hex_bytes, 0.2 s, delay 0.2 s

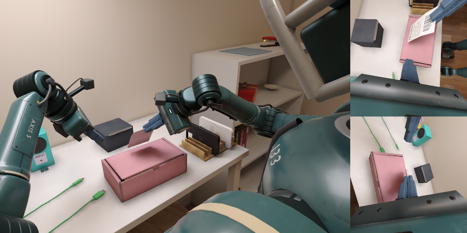R -82 303 591, -73 61 29, -39 -73 56, 0. L -216 313 553, 36 83 43, 57 17 -80, 0. Base. Camera 485, -1 42 91, 100 2 0

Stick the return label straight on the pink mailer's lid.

7C3835899800800800FF983F7BC8B7800800800FEF800800800
